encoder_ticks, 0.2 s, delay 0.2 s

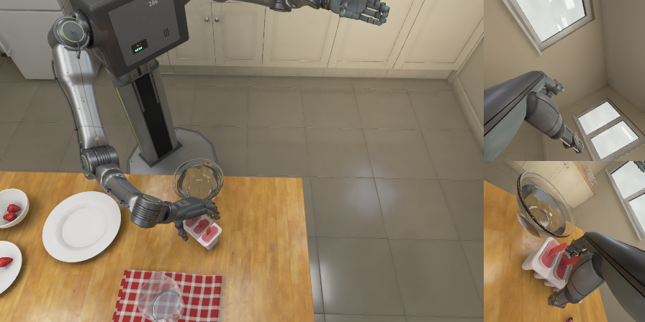R joints 43 28 69 65 -95 -89, 754 -304 84, 31 3 -95, -9 100 0, 97, tips 18 -1 148, 25 113 149, 5 113 149, -15 114 145, -33 113 127. L joints 26 63 111 22 -33 136, 734 456 523, 73 -67 17, -67 -74 -7, 114, tips 18 13 147, 25 -124 148, 5 -124 149, -15 -125 145, -33 -123 122. Torso joints 826. Camera 1194 -516 1138, -41 39 -82, 69 73 0
2540,2364,2830,2783,971,1033,97,18,-1,148,25,113,149,5,113,149,-15,114,145,-33,113,127,2349,2762,3313,2302,1677,3595,114,18,13,147,25,-124,148,5,-124,149,-15,-125,145,-33,-123,122,826

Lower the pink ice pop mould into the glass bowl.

2539,2364,2831,2783,971,1033,87,18,4,148,25,108,150,5,106,149,-15,107,145,-33,107,130,2349,2762,3313,2302,1677,3596,114,18,13,147,25,-124,148,5,-124,149,-15,-125,145,-33,-123,122,826
